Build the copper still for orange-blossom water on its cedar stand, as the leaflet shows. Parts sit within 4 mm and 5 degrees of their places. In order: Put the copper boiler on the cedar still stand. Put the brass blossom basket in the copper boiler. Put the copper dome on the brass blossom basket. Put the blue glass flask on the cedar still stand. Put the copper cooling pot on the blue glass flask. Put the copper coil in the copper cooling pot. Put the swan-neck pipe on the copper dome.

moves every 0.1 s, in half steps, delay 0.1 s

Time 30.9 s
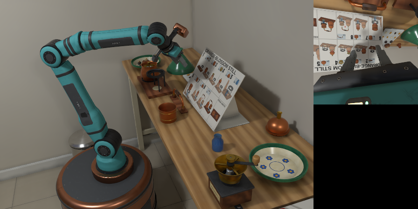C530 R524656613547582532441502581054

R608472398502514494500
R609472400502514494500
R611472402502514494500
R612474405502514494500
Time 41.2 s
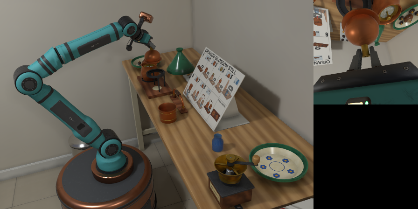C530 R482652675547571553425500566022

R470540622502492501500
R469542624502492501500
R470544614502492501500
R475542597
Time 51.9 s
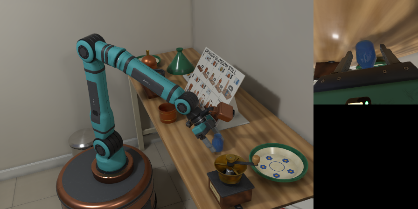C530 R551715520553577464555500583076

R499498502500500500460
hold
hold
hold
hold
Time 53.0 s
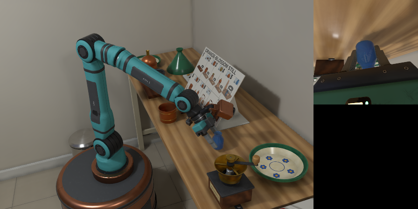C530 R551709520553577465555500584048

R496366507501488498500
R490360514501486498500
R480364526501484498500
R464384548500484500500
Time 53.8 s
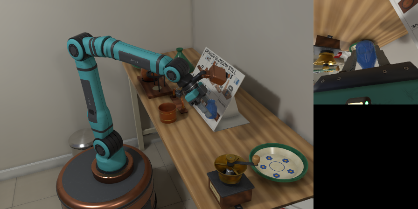C530 R542675532558577474541500591048

R410508614500480500500
R409516616500480500500
R409522616502480501500
R409522616502480501500
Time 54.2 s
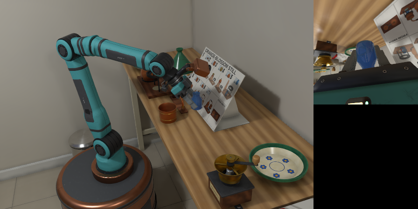C530 R528677550561577479531501595048

R411524616502478501500
R412524614500478500500
R413526617500478500500
R415526617502478501500
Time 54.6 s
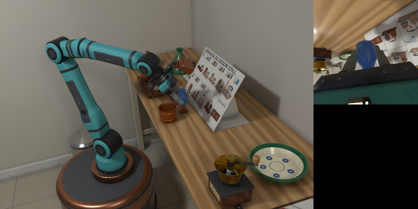C530 R514681568563577487520501598048

R415526617502478501500
R417524618502478501500
R418526620502478501500
R422526621502480501500
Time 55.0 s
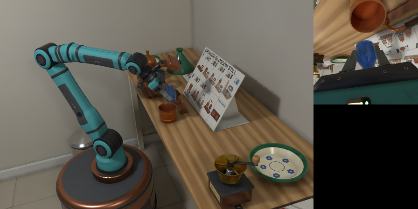C530 R501685587564577494508501600048

R424528622502480501500
R429526617502480501500
R435526613502480501500
R444524603502482501500
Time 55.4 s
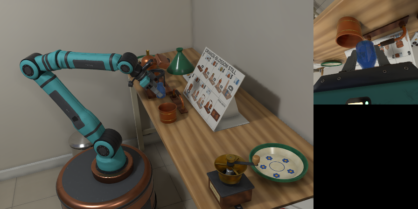C530 R489689606564577501498501600048

R451520592502486501500
R458518584502488501500
R463516579500488500500
R466516576500488500500
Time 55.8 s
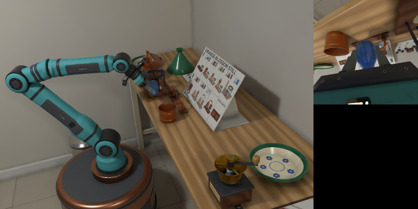C530 R482693619564577505491501600048

R469516572502488501500
R472514569502490501500
R472514569502490501500
R472516569502492501500
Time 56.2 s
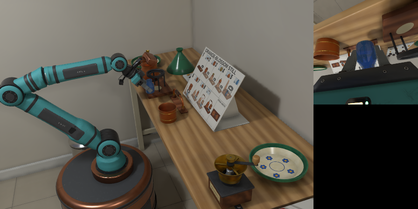C530 R476695630563577509485501599048

R472516569502492501500
R474516570502492501500
R474516570500492500500
R473518573500492500500
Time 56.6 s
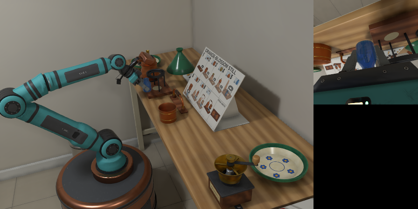C530 R471698640563577512481500598048

R472520575500492500500
R472522575501490502500
R474526576501490502500
R475526572
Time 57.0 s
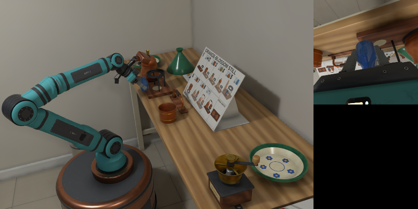C530 R466702652562577515476501597048

R483526560500494500500
R490522541
R495514524
hold
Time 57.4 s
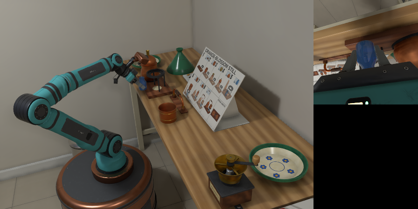C530 R464706661561577517473500596048

hold
hold
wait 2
R501500502
R503502503
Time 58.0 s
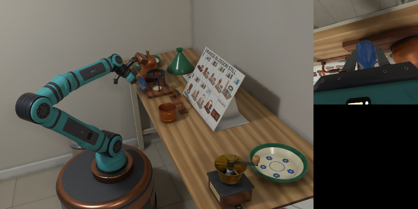C530 R464707662561577517473500596048

hold
hold
hold
R513500506
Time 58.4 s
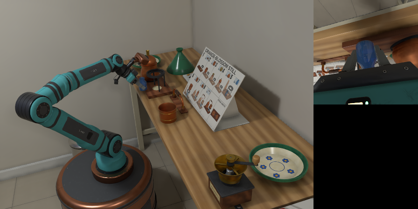C530 R464707662561577517473500596048

R526504510502500501500
R544506514
R552508515502500501500
R554508515502500501500
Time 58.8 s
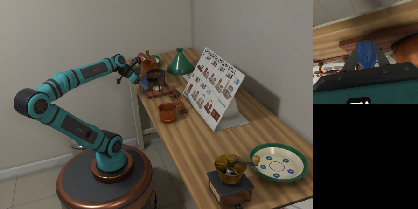C530 R469708664561577518472499596048

R552508515
R538506513
R526506510
R515504506
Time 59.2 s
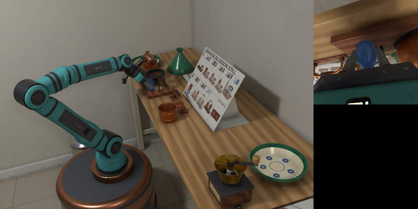C530 R476709666561577518472499596048

R510504503500500500510
R506504502
hold
hold
